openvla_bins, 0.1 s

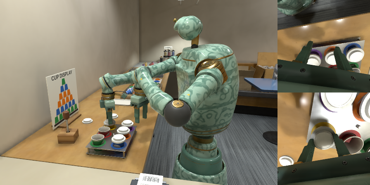R -158 147 1064, 0 96 27, 30 26 -92, 48. L 11 124 961, 0 96 28, -56 23 -79, 55. Base. Camera 518, -1 -96 -28

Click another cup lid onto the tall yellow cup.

128 128 128 128 128 128 101 128 128 128 128 128 128 127 128 128 128
